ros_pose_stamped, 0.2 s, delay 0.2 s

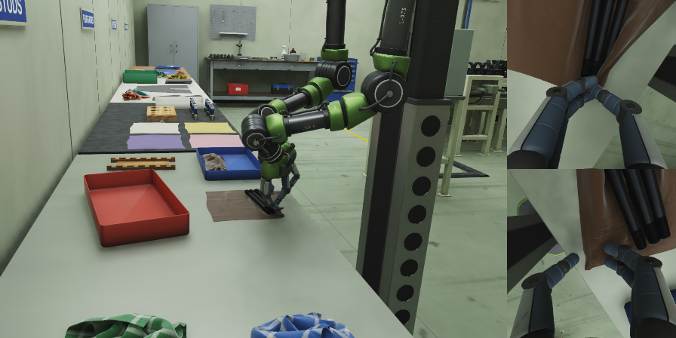R 269 -71 846, 1 0 -100, 94 -34 1, 36, tips 0 -27 145, 12 26 147, -12 26 147. L 335 100 856, -3 -10 -99, -97 -25 5, 0, tips 0 3 144, 12 0 146, -12 0 146. Base. Camera 668 1257 1316, -22 -93 -29, -98 21 4
right_pose: {position: {x: 0.2693, y: -0.0713, z: 0.8458}, orientation: {x: 0.818, y: 0.575, z: 0.004, w: 0.003}}
right_gripper: {position: 0.0364}
right_thumb: {thumb_x: 0.0000, thumb_y: -0.0271, thumb_z: 0.1454}
right_index: {index_x: 0.0115, index_y: 0.0264, index_z: 0.1471}
right_middle: {middle_x: -0.0115, middle_y: 0.0264, middle_z: 0.1469}
left_pose: {position: {x: 0.3350, y: 0.1005, z: 0.8565}, orientation: {x: 0.791, y: -0.610, z: 0.020, w: 0.046}}
left_gripper: {position: 0.0000}
left_thumb: {thumb_x: 0.0000, thumb_y: 0.0028, thumb_z: 0.1440}
left_index: {index_x: 0.0115, index_y: 0.0003, index_z: 0.1461}
left_middle: {middle_x: -0.0115, middle_y: 0.0002, middle_z: 0.1460}
base: {forward: 0.0000, left: 0.0000, turn_left: 0.000}

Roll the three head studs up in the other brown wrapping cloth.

right_pose: {position: {x: 0.2668, y: -0.0708, z: 0.8410}, orientation: {x: 0.819, y: 0.573, z: 0.001, w: -0.002}}
right_gripper: {position: 0.0361}
right_thumb: {thumb_x: 0.0000, thumb_y: -0.0269, thumb_z: 0.1451}
right_index: {index_x: 0.0115, index_y: 0.0263, index_z: 0.1471}
right_middle: {middle_x: -0.0115, middle_y: 0.0263, middle_z: 0.1470}
left_pose: {position: {x: 0.3347, y: 0.1004, z: 0.8565}, orientation: {x: 0.791, y: -0.610, z: 0.020, w: 0.046}}
left_thumb: {thumb_x: 0.0000, thumb_y: -0.0167, thumb_z: 0.1326}
left_index: {index_x: 0.0115, index_y: 0.0173, index_z: 0.1364}
left_middle: {middle_x: -0.0115, middle_y: 0.0165, middle_z: 0.1365}
